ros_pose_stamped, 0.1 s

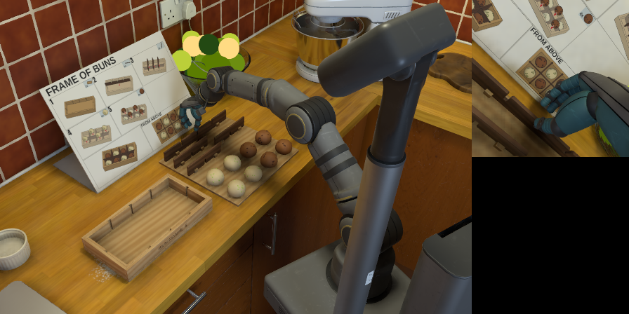R 667 117 67, 0 0 -100, 93 36 0, 17, tips 12 25 105, 20 54 105, 5 54 105. Base. Camera -422 614 927, 67 -39 -63, -51 -86 0
pose: {position: {x: 0.6675, y: 0.1170, z: 0.0668}, orientation: {x: -0.564, y: -0.825, z: -0.001, w: 0.000}}
gripper: {position: 0.0171}
thumb: {thumb_x: 0.0124, thumb_y: 0.0246, thumb_z: 0.1047}
index: {index_x: 0.0199, index_y: 0.0543, index_z: 0.1051}
middle: {middle_x: 0.0052, middle_y: 0.0542, middle_z: 0.1049}
base: {forward: 0.0000, left: 0.0000, turn_left: 0.000}

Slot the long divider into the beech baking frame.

pose: {position: {x: 0.6668, y: 0.1182, z: 0.0399}, orientation: {x: -0.564, y: -0.825, z: -0.001, w: 0.000}}
gripper: {position: 0.0075}
thumb: {thumb_x: 0.0124, thumb_y: 0.0308, thumb_z: 0.1042}
index: {index_x: 0.0199, index_y: 0.0502, index_z: 0.1051}
middle: {middle_x: 0.0052, middle_y: 0.0502, middle_z: 0.1049}
base: {forward: 0.0001, left: 0.0000, turn_left: 0.000}
